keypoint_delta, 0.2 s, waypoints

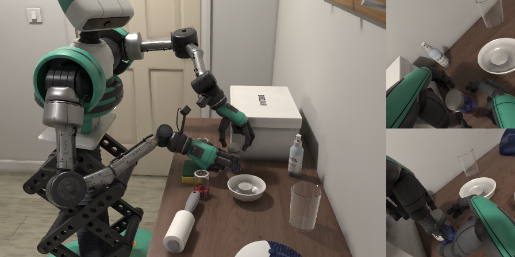R 112 587 1065, 77 46 45, 51 0 -86, 60, tips 15 10 125, 24 85 126, 6 84 126, -10 41 66, -21 39 59. L 128 549 1076, 0 100 0, -97 0 25, 49, tips 15 -15 124, 24 -79 125, 6 -79 125, -10 -40 66, -21 -39 59. Camera 639, 0 41 91, 100 1 0

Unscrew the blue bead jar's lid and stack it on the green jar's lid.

R510506507504499493496499506t500503500i500497500m500496500r500500500l499500499 L499500501509501497491501502t501491499i500504499m500504499r500500499l500500500
